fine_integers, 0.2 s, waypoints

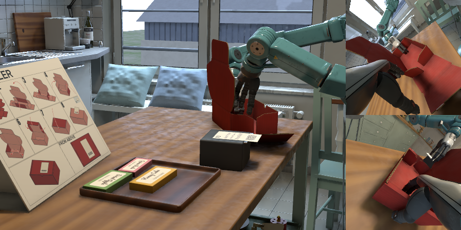R 527 -115 869, 0 -4 -100, 5 100 -4, 52, tips 15 14 124, 21 81 125, 4 80 125. L 566 188 963, 13 1 -99, -9 100 0, 87, tips 15 4 125, 21 -98 125, 4 -99 125. Base. Camera 873 1628 1253, -6 -98 -21, -100 7 0
52710,-11489,86873,759,31382,-705,5175,1495,1377,12377,2083,8131,12510,423,7972,12521,56633,18828,96345,-1350,30029,100,8743,1475,433,12452,2103,-9767,12519,403,-9853,12528,0,0,0

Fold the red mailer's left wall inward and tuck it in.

52607,-11671,85876,776,31441,-1043,5516,1488,1362,12358,2080,8590,12614,318,8100,12618,55498,18597,93909,-1974,30002,150,8759,1477,456,12447,2101,-9785,12515,368,-9782,12500,0,4,2
